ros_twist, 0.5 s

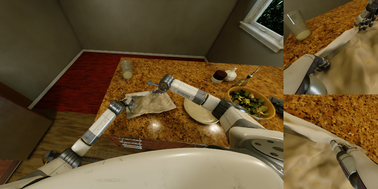R 510 -183 973, -42 20 -89, 89 -13 -44, 29, tips 56 104 74, 26 143 97, 4 153 102, -18 145 97, -40 123 85. L 510 -1 935, -1 -29 -96, -98 19 -5, 96, tips 15 7 123, 21 -104 125, 4 -105 125, -12 -105 122, -28 -102 103. Base. Head -9 53. Camera 122 -11 1598, 59 -10 -80, -16 -99 0

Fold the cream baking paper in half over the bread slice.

right_twist: {linear: {x: 0.000, y: -0.002, z: -0.002}, angular: {x: 0.00, y: 0.00, z: 0.00}}
right_gripper: {position: 0.030}
right_thumb: {thumb_x: 0.000, thumb_y: 0.000, thumb_z: 0.000}
right_index: {index_x: 0.000, index_y: 0.000, index_z: 0.000}
right_middle: {middle_x: 0.002, middle_y: 0.000, middle_z: 0.000}
right_ring: {ring_x: 0.000, ring_y: 0.000, ring_z: 0.000}
right_little: {little_x: 0.000, little_y: 0.000, little_z: 0.000}
left_twist: {linear: {x: 0.000, y: 0.000, z: 0.000}, angular: {x: 0.00, y: 0.00, z: 0.00}}
left_gripper: {position: 0.094}
left_thumb: {thumb_x: 0.000, thumb_y: 0.000, thumb_z: 0.000}
left_index: {index_x: 0.000, index_y: 0.000, index_z: 0.000}
left_middle: {middle_x: 0.000, middle_y: 0.000, middle_z: 0.000}
left_ring: {ring_x: 0.000, ring_y: 0.000, ring_z: 0.000}
left_little: {little_x: 0.000, little_y: 0.000, little_z: 0.000}
cmd_vel: {linear: {x: 0.000, y: 0.000}, angular: {z: 0.000}}
head: {pan: 0.00, tilt: 0.00}
